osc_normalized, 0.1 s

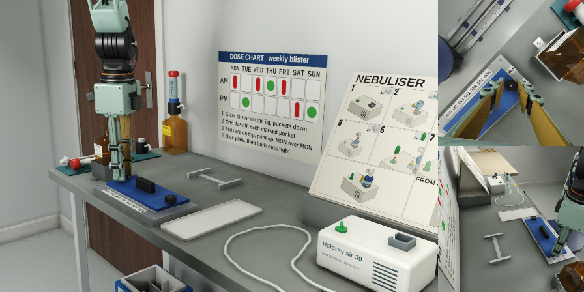R 597 499 59, 0 1 -100, 80 60 0, 35. Camera 49 -508 408, 65 72 -24, 74 -67 0

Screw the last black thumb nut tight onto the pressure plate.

[-0.002, 0.002, -0.002, -0.003, -0.005, 0.245, 0.60]
